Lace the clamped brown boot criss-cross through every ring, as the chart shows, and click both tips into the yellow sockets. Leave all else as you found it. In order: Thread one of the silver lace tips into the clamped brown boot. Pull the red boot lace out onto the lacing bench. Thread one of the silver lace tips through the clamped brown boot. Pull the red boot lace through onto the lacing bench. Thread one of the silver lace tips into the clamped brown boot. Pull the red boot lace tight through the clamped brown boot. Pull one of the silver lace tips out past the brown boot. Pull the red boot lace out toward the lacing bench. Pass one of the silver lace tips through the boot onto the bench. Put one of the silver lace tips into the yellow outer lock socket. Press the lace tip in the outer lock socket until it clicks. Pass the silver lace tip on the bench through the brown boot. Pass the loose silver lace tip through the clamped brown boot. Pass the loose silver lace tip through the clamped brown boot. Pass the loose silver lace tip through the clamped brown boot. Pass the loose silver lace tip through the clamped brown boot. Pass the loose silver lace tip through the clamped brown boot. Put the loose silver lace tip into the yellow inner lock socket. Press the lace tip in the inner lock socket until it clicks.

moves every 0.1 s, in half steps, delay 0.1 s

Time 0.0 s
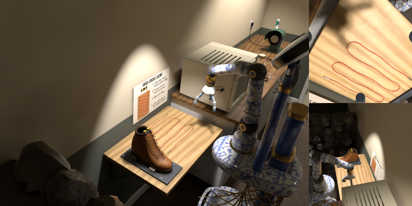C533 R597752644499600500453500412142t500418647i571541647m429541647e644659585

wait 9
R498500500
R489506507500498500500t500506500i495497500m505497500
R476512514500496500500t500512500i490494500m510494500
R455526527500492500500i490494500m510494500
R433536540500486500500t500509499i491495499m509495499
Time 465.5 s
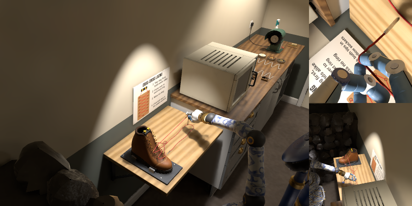C533 R569774642456546577430536439014t500528601i508503647m492504647e642728527

R534500550t500499498
R536500549
R534500550500500500500
R532500550
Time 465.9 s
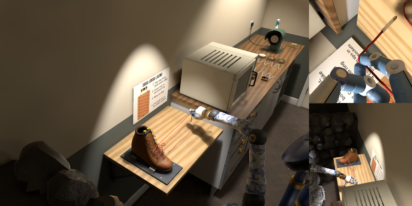C533 R577774652456546577430536439014t500527599i508503647m492504647e648733536

R528500541t500501501
R521500530t500501502
R510498516
R504500507
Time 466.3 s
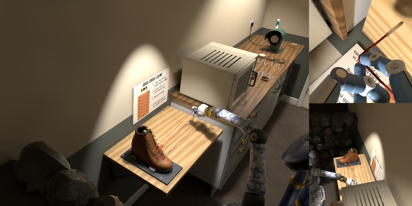C533 R582774660456546577430536439014t500528600i508503647m492504647e653738543

Rt500499499
Rt500499498
hold
hold
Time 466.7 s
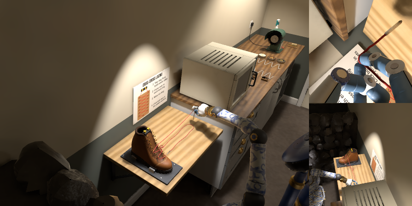C533 R582774660456546577430536439014t500527599i508503647m492504647e653739544

hold
hold
Rt500501501
Rt500501502
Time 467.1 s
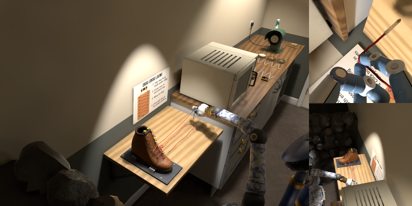C533 R582774660456546577430537439014t500527599i508503647m492504647e653739544

hold
hold
Rt500499499
Rt500499498
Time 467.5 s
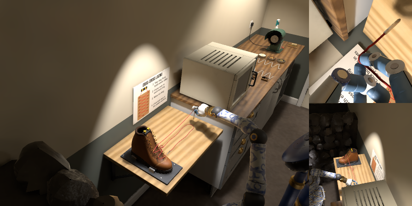C533 R582774660456546577430537439014t500528601i508503647m492504647e653739544

hold
hold
R500500492494502499500
R500502482485506497500
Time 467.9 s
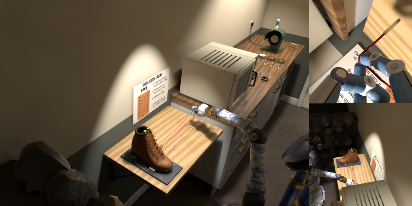C533 R582775660456546577430536439014t500527599i508503647m492504647e653739544

R498504464472512496500t500501501
R495508450461518493500t500501502
R498508437453524491500t500501502
R503508432451526491500
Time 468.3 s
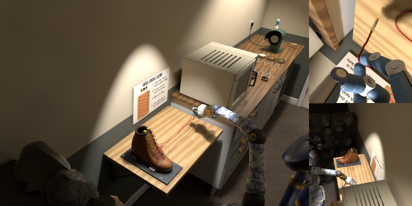C533 R582776652465563569425526439014t500528600i508503647m492504647e650737542

R511504432451526491500t500499499
R518504436451524493500t500499498
R520502438451522493500t500499498
R524500437453522492500
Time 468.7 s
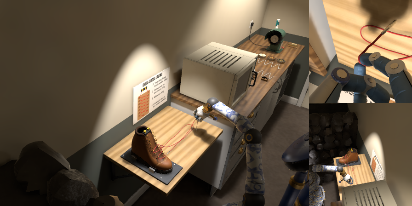C533 R585778637480585548416510447014t500527599i508503647m492504647e644737541

R524502437453522491500
R525502439455522490500t500500501
R525502441456522488500
R526502443458524487500t500501502
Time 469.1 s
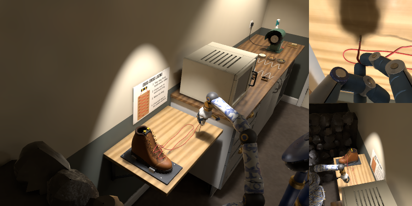C533 R590778624491597521409500459014t500527599i508503647m492504647e639740545

R520502454466520487500t500501502
R513502468475512491500
R506502482486506495500t500500498
Rt500499498
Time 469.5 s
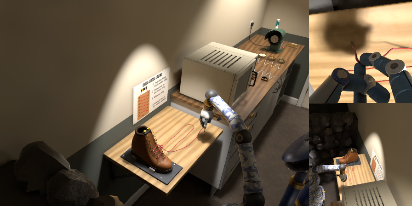C533 R594779615499600501405499469014t500528601i508503647m492504647e634744549

Rt500499498
hold
hold
hold
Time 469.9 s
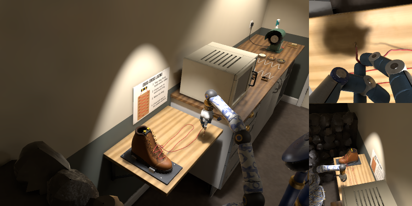C533 R594779614500600500405500470014t500527599i508503647m492504647e634745549

Rt500500501
Rt500501502
hold
hold
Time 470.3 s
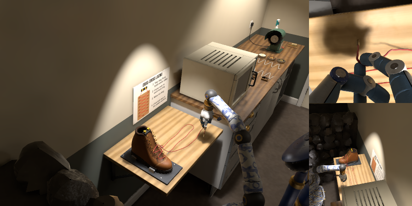C533 R594779614500600500405500470014t500528600i508503647m492504647e634745549

Rt500499499
Rt500499498
Rt500499498
hold
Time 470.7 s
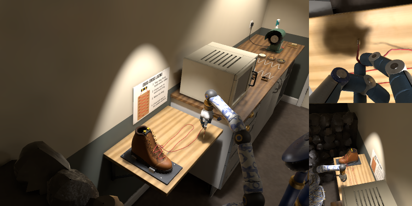C533 R594779614500600500405500470014t500527599i508503647m492504647e634745549

hold
R500506500t500500501
R498512499
R495514497498500499500t500501502
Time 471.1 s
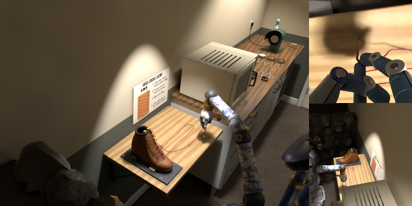C533 R594780615500600500405500470014t500527599i508503647m492504647e634745549

R491512498t500501502
R487512497
R485510495t500500498
R485512495t500499498
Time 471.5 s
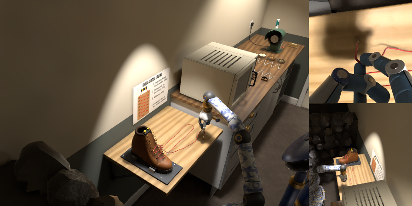C533 R592782614500600499405500470014t500528601i508503647m492504647e634745549

R483514496t500499498
R484514493
R482514494
R485516495
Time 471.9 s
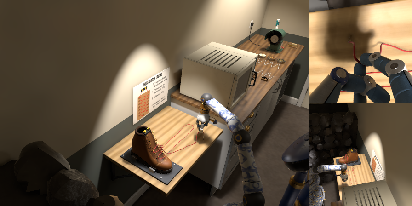C533 R589785613501600499405500470014t500527599i508503647m492504647e633745549

R483520496t500501501
R485522495t500501502
R483524496
R485526495e506502501
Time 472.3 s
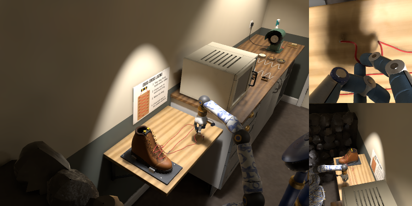C533 R585790612501600499405500470014t500528600i508503647m492504647e632745549

R482528494t500499499e507502503
R484526493t500499498e504500501
R482526494
R483524496
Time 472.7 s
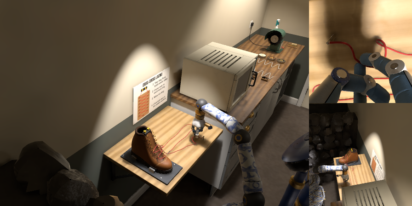C533 R582795610501600499405500470014t500527599i508503647m492504647e633745549

R485522495
R486520495
R485522495t500501501
R485520495t500501502
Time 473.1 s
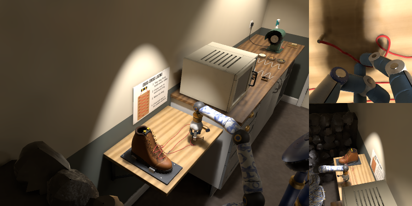C533 R578800609501600499405500470014t500527599i508503647m492504647e632746550

R487518497t500501502
R493510497
Rt500499499
R500500500t500499498
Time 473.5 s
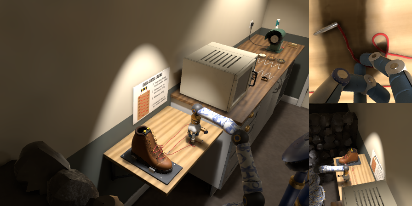C533 R576803609501600499405500470014t500528601i508503647m492504647e631746550

Rt500499498
hold
hold
Rt500500501
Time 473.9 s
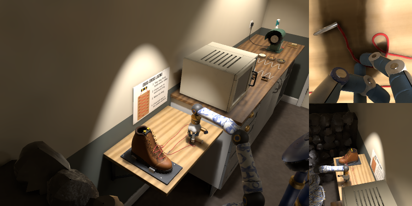C533 R576803609500600499405500470014t500527599i508503647m492504647e631746550

hold
Rt500501502
Rt500501502
R498500499
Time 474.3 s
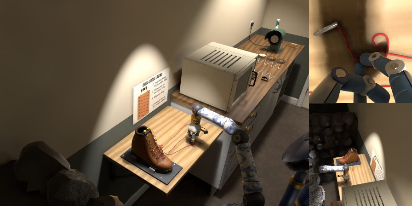C533 R576803609500600499405500470014t500528600i508503647m492504647e631746550

R494500493t500500498
R489500488t500499498
R484498483t500499498
R481498482
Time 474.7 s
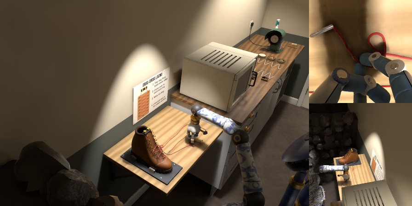C533 R575803607500600499405500470014t500528599i508503647m492504647e631746550

R481498480
R481500482
R481500482t500500501
R481500482t500501502
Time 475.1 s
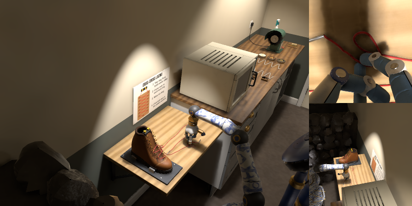C533 R571803603500600499405500470014t500527599i508503647m492504647e629745548

R481498480
R481498482
R482500484t500499499
R487500487t500499498
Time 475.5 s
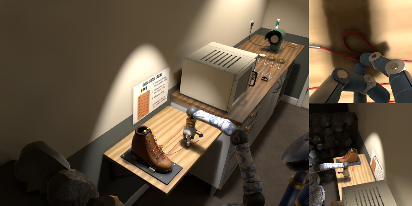C533 R567803599501600499405500470014t500528601i508503647m492504647e628744547

R492500492t500499498
hold
hold
Rt500500501
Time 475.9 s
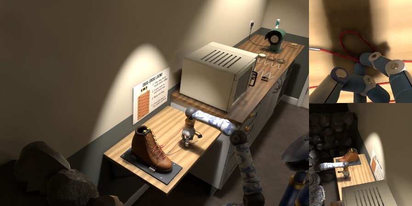C533 R565803598501600499405500470014t500527598i508503647m492504647e627744546

Ri505504500m495504500
R500498500502500500500t500501502
Rt500501502
Ri505504500m494504500
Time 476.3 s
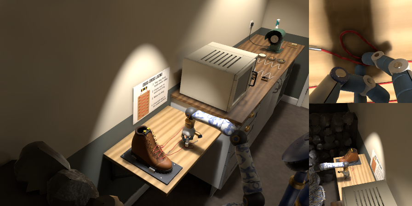C533 R565803598501600500405501470020t500528600i511506646m489506646e627744546

Rt500500498i505503500
Rt500499498
Rt500499498
Ri501501500
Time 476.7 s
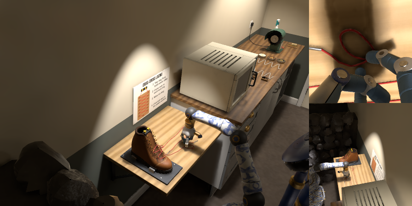C533 R565803598501600500405501470027t500527599i516509647m484509646e627743546

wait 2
R500490500t500501501
R502480500
R506472501t500501502
R514470505t500500502
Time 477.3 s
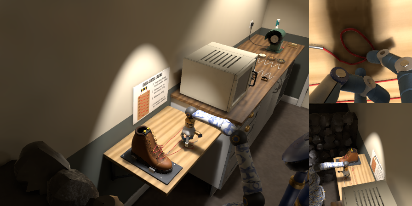C533 R565801598501600500405501470028t500528600i517510646m484510646e627743545

R529468510t500500502
R542466513t500500502
R551464515
R549466515
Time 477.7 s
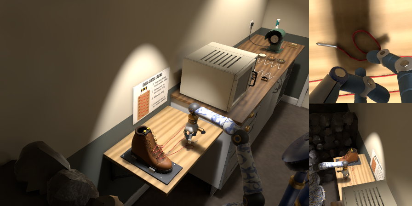C533 R571795600501600500405501470028t500528602i517510646m484510646e629742544

R540474511
R527482508
R513490503
hold
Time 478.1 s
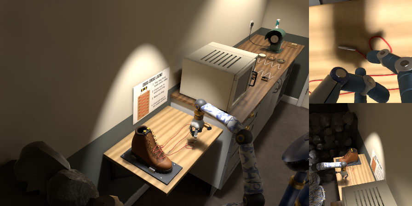C533 R579789602500600500405500470029t500528603i517510646m484510646e633740543

hold
hold
Rt500475526i488493486m512493486
Rt500465527i495497490m505497490
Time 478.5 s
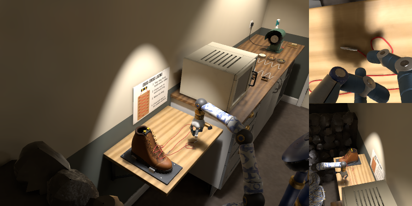C533 R579789602501600500405501470028t500528603i517509646m484509646e633740543

Rt500460525i501501491m498501491
R502500500t500470510i509505495m491505495
Rt500476506i512508496m485509499
Rt500480503i513507499m487508499
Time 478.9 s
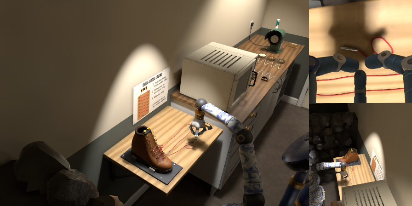C533 R580789602501600500405501470017t500485632i515508634m485508634e633740543

Rt500483506i518510507m483510507
Rt500480513i515509512m486508510
Rt500481512i519511512m486508509
Rt500480508i514509506m484509506
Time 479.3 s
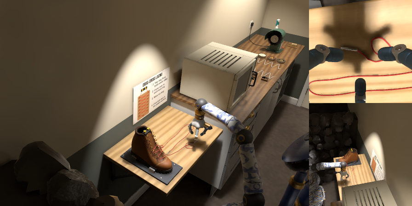C533 R580789602501600500405501470061t500462642i534519642m466519642e633739543

R500502502500498500500t500498500i493496491m506497492
R499506504501492498500t500524487i490494491m513493488
R500514508504484493500t500509497i489494491
R499522513507474488500t500487503i492495494m511494494
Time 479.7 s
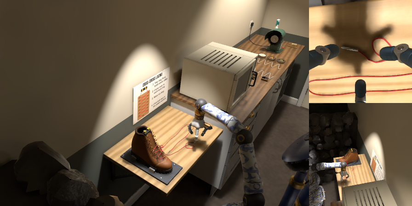C533 R580790603502600501406502466055t500466641i532518638m470517636e633740543

R500528516510468483500t500483507i490494495m509494498e490512509
R500532518510464481500t500496503i490494497m510494500
R500530516509468484500t500506498i492495499m506496500
R498520511506476488500t500491500m505497499
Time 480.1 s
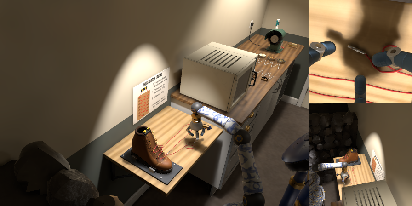C533 R580796607512599509417515446047t500454646i522512633m481511633e631742545

R499510506504486491500t500487501i495497500m504498500
R500504502t500493502i495498500
Rt500494500m502499500
Rt500495500
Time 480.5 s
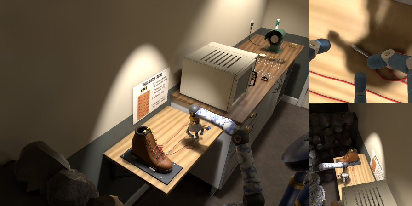C533 R580798608516598513423521440045t500445647i516509633m485509633e629743545

Rt500493500
Rt500495500
Rt500496500
Rt500494500i500499499
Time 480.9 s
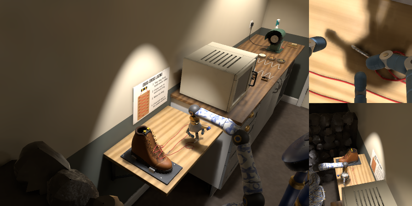C533 R580798608516598513423521440048t500438647i515509633m485508633e630743545

Rt500492501i496497497m504498497
Rt500491500i500499500m500500499
Rt500499499i501500500m499500500
Rt500503499i502501501
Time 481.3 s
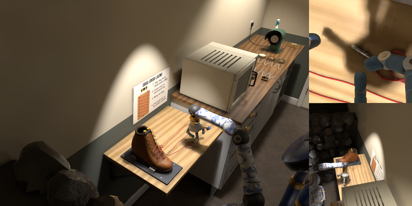C533 R580798608516598513423521440052t500429647i513507632m487508631e630743545

Rm499501501
Rt500505500
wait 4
Rt500499500
hold
Rt500493502i496498498m504498498
Rt500500503i491495495m508495495
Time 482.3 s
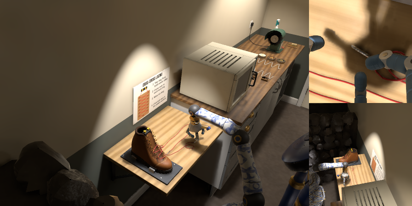C533 R580798608516598513423521440050t500435647i515508632m485509632e630743545

Rt500508503i488493491m512493491
Ri491495493m509494493
Rt500508501i495497497m505497497
Ri497500499
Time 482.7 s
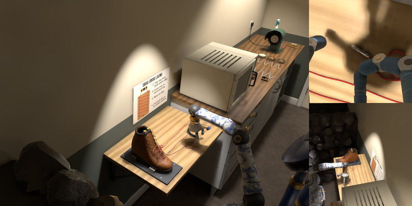C533 R580798608516598513423521440034t500439650i506502626m493503627e630743545

hold
Rt500482496i508507506m492506505
Rt500488496
Rt500492497
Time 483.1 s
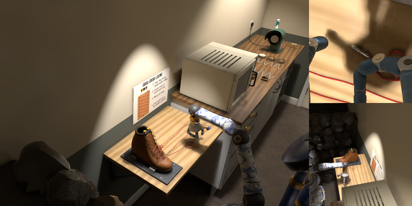C533 R580798608516598513423521440041t500434649i508504629m491505629e630743545

Ri504503502
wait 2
Rt500502499
Rt500502500
hold
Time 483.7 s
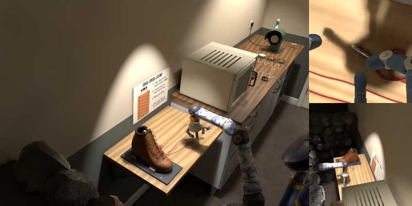C533 R580798608516598513423521440051t500433646i514509633m485508632e630743545

Rt500502500
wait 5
Rt500497501i499499500
Rt500496502i494497496m505497497
Rt500503503i490494493m510494494
Rt500510503i489493492m512493492
hold
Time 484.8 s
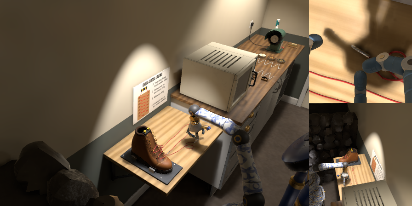C533 R580798608516598513423521440041t500434649i508505628m491505629e630743545

Ri496498498m504498497
Rt500503500
hold
hold
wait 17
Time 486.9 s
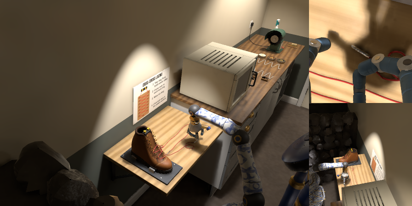C533 R580798608516598513423521440031t500444650i506502627m493502627e630743545

Rt500480497i509507506m492506506
Rt500486497
Rt500492497m493506505
hold
Rt500502499
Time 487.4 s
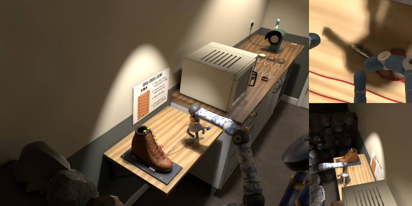C533 R580798608516598513423521440051t500430647i513508632m487507632e630743545

hold
Rt500496501i498499499m501499499
Rt500499502i493496496m506496496
Rt500507503i489493492m511493492
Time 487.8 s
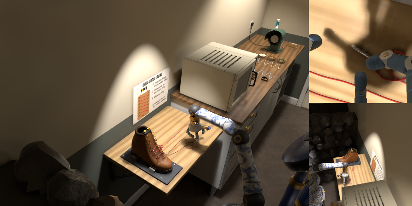C533 R580798608516598513423521440052t500431647i515509632m486509633e630743545

Rt500512502i489493492m511493492
Ri493496495m507496495
hold
Ri496499498
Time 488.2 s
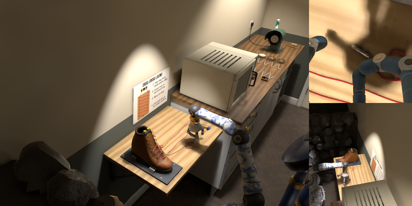C533 R580798608516598513423521440034t500440650i507503627m493501627e630743545

hold
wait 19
Rt500481497
hold
Rt500481496
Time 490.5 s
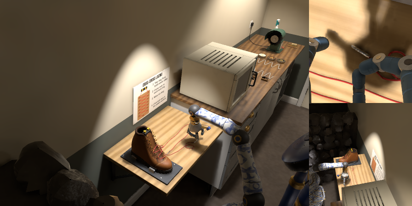C533 R580798608516598513423521440035t500438650i507503627m493501627e630743545

Rt500482494
Rt500482493
Rt500483492
Rt500486492
